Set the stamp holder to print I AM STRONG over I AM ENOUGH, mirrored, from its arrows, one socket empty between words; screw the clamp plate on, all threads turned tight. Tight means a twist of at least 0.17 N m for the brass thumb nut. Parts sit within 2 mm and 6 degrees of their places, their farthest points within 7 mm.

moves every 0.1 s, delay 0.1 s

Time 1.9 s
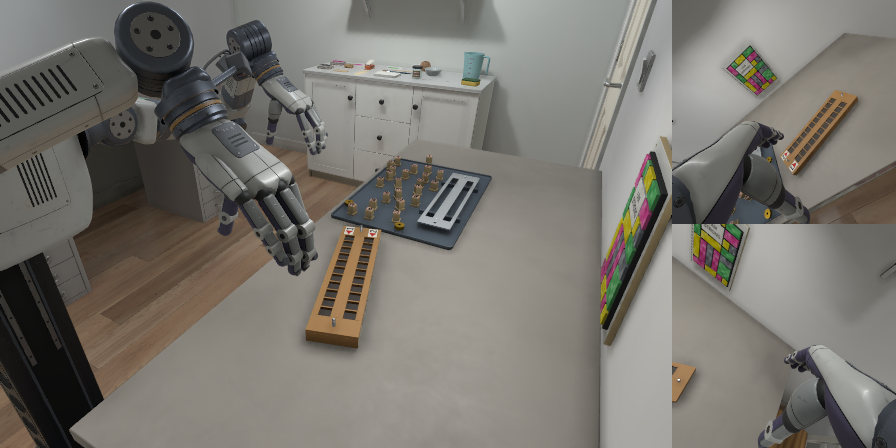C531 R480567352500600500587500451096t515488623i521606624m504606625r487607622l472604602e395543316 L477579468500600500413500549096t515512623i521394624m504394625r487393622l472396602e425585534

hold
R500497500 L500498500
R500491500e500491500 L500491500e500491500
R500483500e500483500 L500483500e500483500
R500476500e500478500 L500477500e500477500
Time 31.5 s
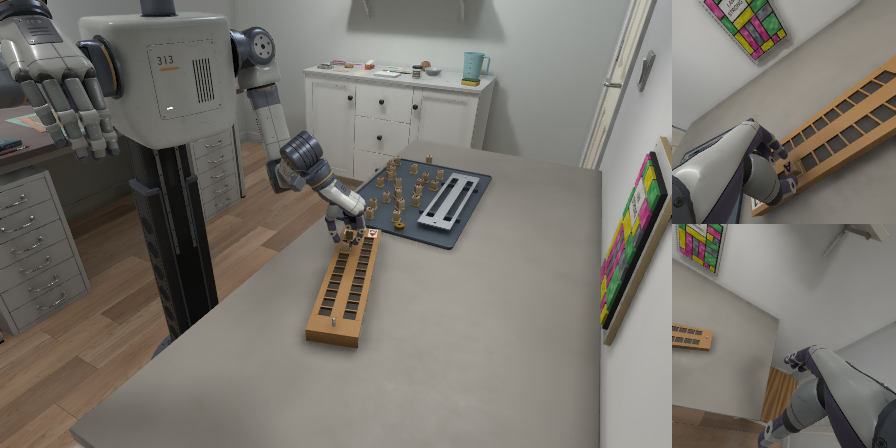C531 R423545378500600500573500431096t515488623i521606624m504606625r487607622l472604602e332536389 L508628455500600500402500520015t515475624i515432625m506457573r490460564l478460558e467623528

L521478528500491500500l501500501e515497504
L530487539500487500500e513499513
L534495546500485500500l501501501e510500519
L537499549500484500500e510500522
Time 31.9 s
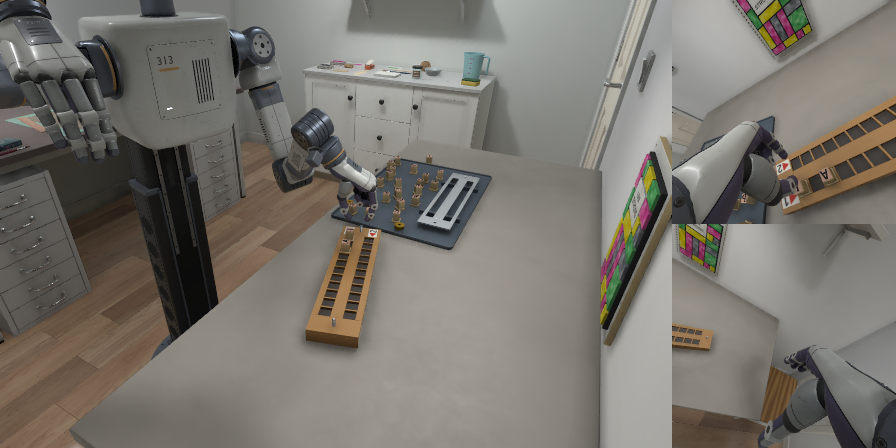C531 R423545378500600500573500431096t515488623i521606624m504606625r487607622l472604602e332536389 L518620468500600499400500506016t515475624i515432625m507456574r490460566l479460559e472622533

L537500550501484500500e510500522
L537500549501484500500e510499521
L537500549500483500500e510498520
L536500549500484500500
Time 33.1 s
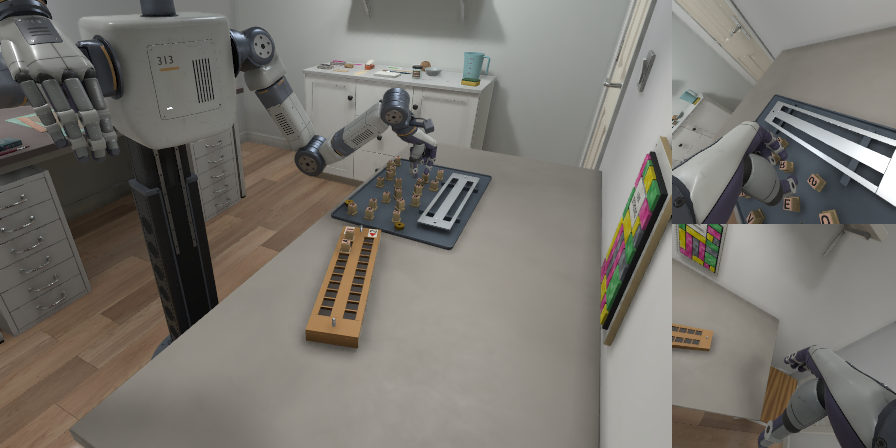C531 R423545378500600500573500431096t515488623i521606624m504606625r487607622l472604602e332536389 L566620531499600500422499438016t515475624i515432625m507456574r490460566l479461560e488616553

L530509539500487499500
L523515531501490500500e508494508
L514521519501494500500e501498507
L506522509500497499500
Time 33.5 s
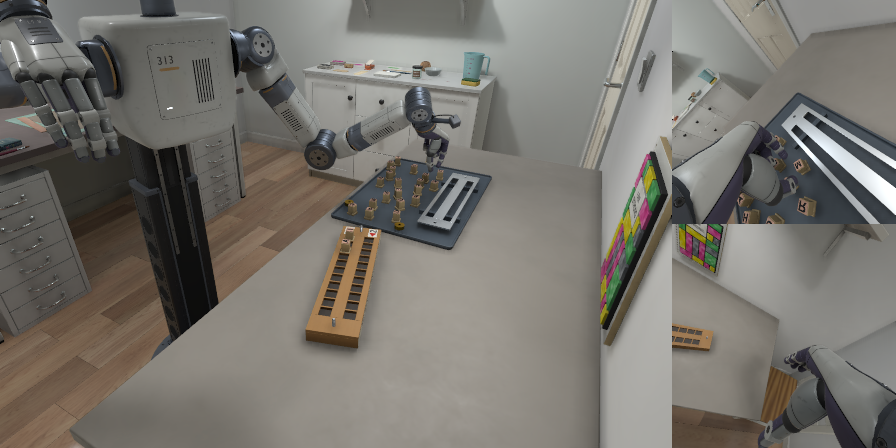C531 R423545378500600500573500431096t515488623i521606624m504606625r487607622l472604602e332536389 L578624547499600500434499425016t515475624i515432625m507456574r490460566l479461560e492613556

L502517502
L500508500
L500503499501500500500
hold
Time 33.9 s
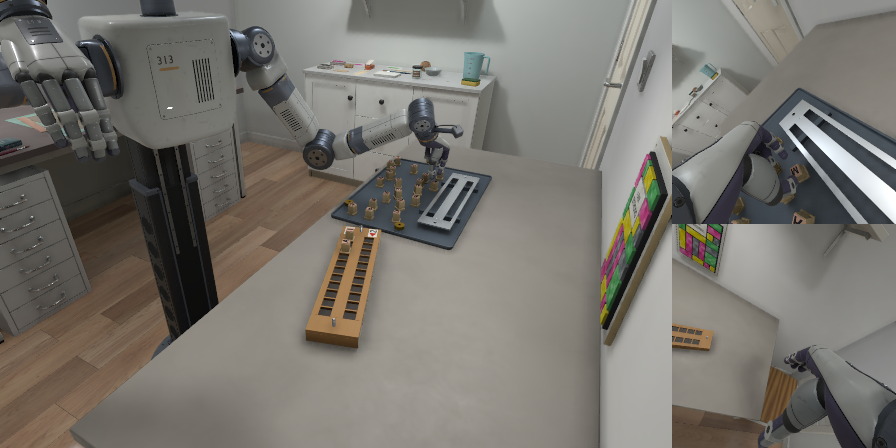C531 R423545378500600500573500431096t515488623i521606624m504606625r487607622l472604602e332536389 L579630548500600500435500424016t515475624i515432625m507456574r490460566l479461560e490614556

L500500500
hold
hold
L499505499
L499510499
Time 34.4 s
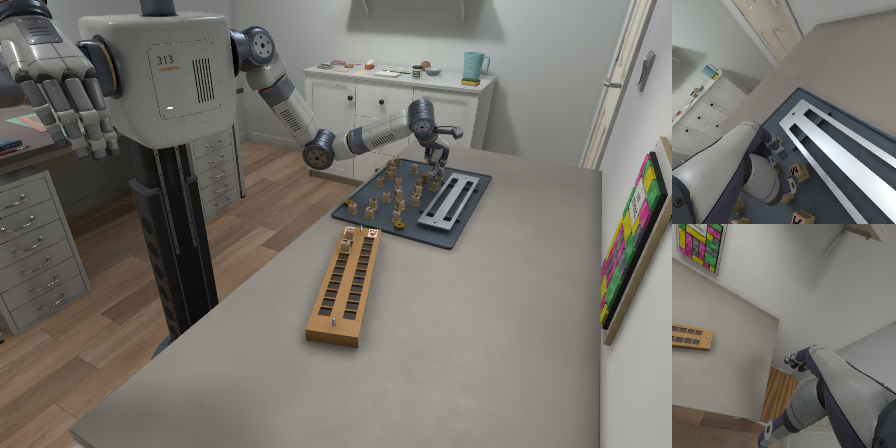C531 R423545378500600500573500431096t515488623i521606624m504606625r487607622l472604602e332536389 L579630548500600500435500424016t515475624i515432625m507456574r490460566l479461560e490615556

L499515499
L500515500
L500513500
L500509500
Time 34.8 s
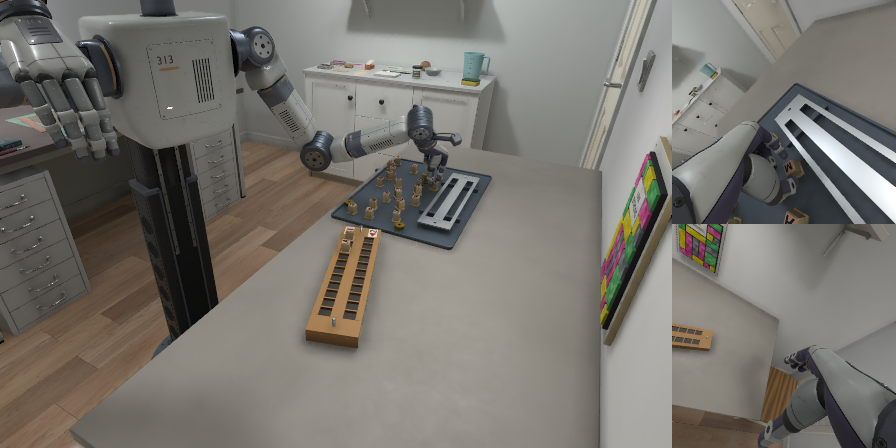C531 R423545378500600500573500431096t515488623i521606624m504606625r487607622l472604602e332536389 L578636548500600500435500424016t515475624i515432625m507456574r490460566l479461560e488616556

L499505500
hold
L500500500
Lt500497500i500504500
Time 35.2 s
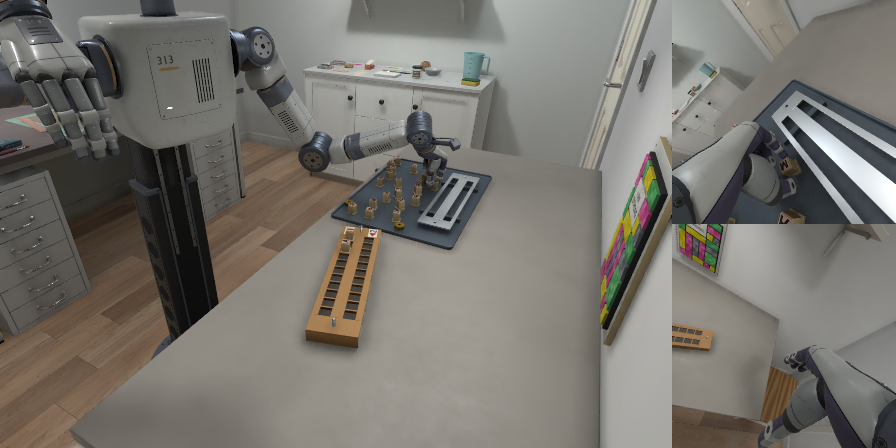C531 R423545378500600500573500431096t515488623i521606624m504606625r487607622l472604602e332536389 L578638548500600500435500424016t515475624i515432625m507456574r490460566l479461560e487616556

hold
Li500504500
Lt500497500i501504500
Li501504500
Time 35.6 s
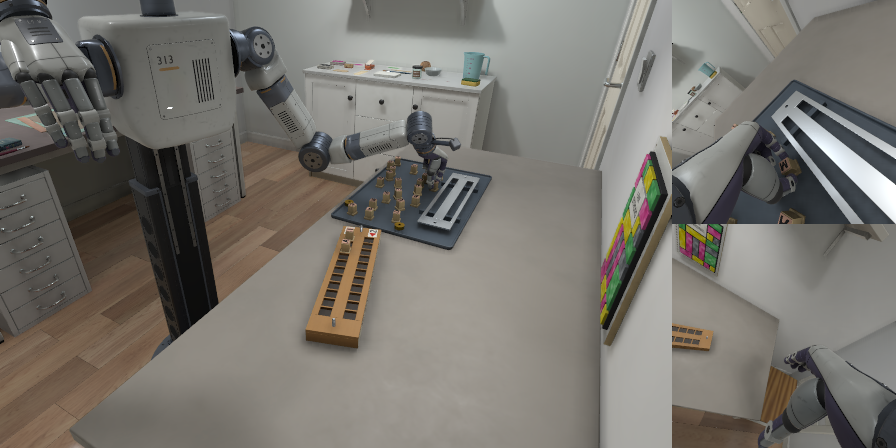C531 R423545378500600500573500431096t515488623i521606624m504606625r487607622l472604602e332536389 L578638548500600500435500424010t515471624i515437625m507456574r490460566l479461560e487616556

Li500504500
Lt500497500i500504500
Lt500499500i500502499
Lt500492498i501508497m500500498r500499498l500499498
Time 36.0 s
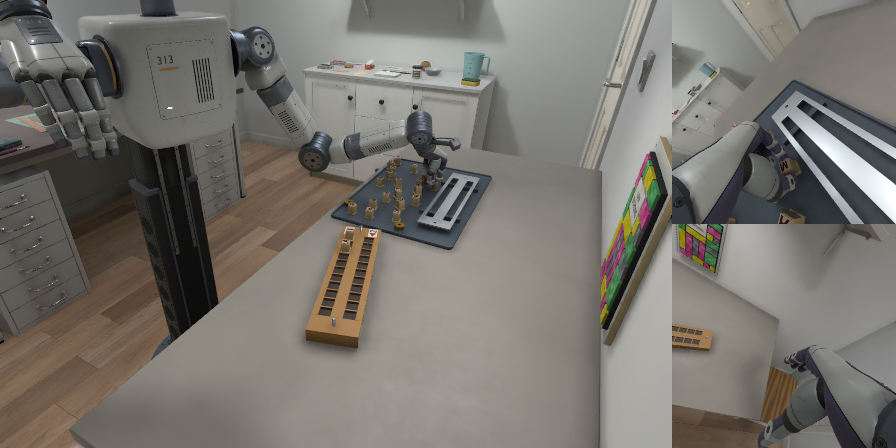C531 R423545378500600500573500431096t515488623i521606624m504606625r487607622l472604602e332536389 L578638548500600500435500424007t515470624i516439626m507456574r490460566l479461560e487616556

Lt501486496i502514495m500500497r500500497l500500497
L500499500t501484495i502514495m500500497r500500497
L500494500t502484495i503515495m500500497r500500497l501500497
L500488500m500500497r500500497
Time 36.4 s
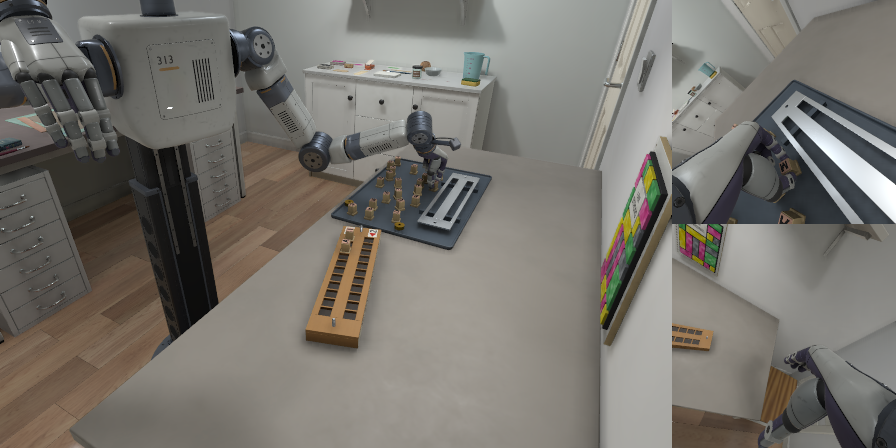C531 R423545378500600500573500431096t515488623i521606624m504606625r487607622l472604602e332536389 L578637548500600500435500424005t515469624i516441625m507456571r490460562l479461556e488616555

L500482500m500500497r500500497l501499498
L500481500m500500497r500500497l500500498
L500487500
L500495500m500500497r500499497l500500498
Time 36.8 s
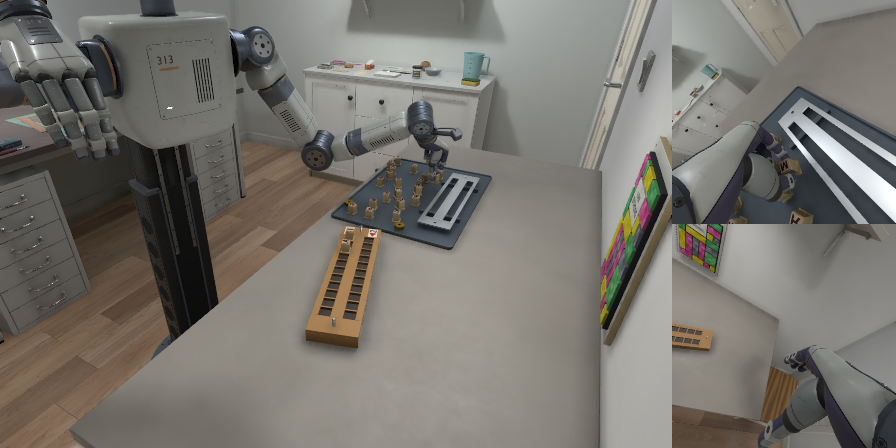C531 R423545378500600500573500431096t515488623i521606624m504606625r487607622l472604602e332536389 L578630548500600500435500424005t515469624i517441625m507456567r490460559l479460554e490615555

hold
Lm500500497l500499498
hold
Lm500499498r499499499l500499499
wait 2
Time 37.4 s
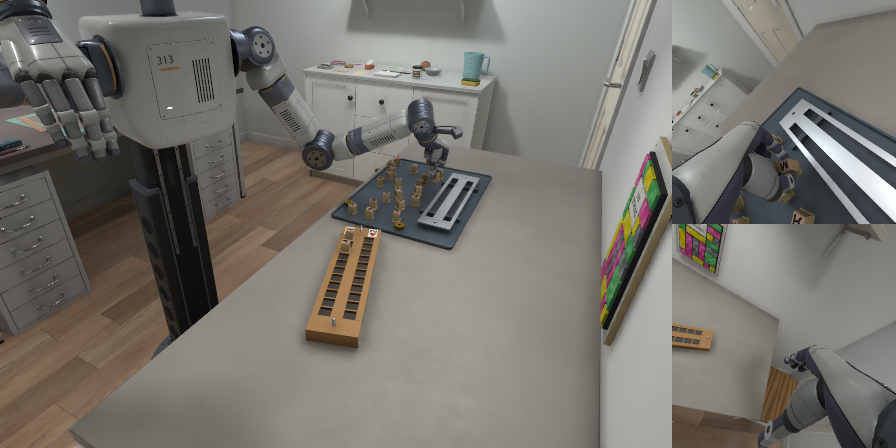C531 R423545378500600500573500431096t515488623i521606624m504606625r487607622l472604602e332536389 L578630548500600500435500424006t515469624i517441625m507455563r490459556l478459551e490615555

L500489499r500498499l500499500
L498479497
L492473488500503500500
L484474477500506500500e502499498
